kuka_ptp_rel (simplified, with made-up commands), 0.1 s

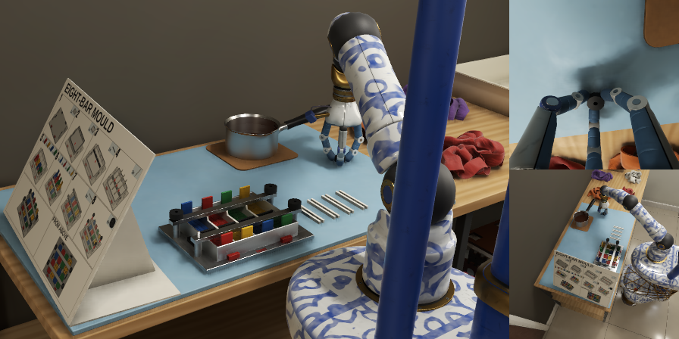R joints 17 55 -28 66 25 63 -4, 566 -307 26, 0 -1 -100, 76 -65 1, 22, tips 0 -17 147, 17 10 147, -18 10 147. Torso joints 445. Base. Camera -595 789 701, 74 -53 -41, -57 -82 4

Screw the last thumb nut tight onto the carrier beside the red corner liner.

PTP_REL {A1 -0.18, A2 -0.78, A3 -0.16, A4 0.14, A5 -0.25, A6 0.60, A7 0.14}
GRIP(6.0)
SET_thumb({thumb_x 0.0, thumb_y 4.2, thumb_z -1.9})
SET_index({index_x -5.3, index_y -3.8, index_z -2.8})
SET_middle({middle_x 5.0, middle_y -3.1, middle_z -2.8})
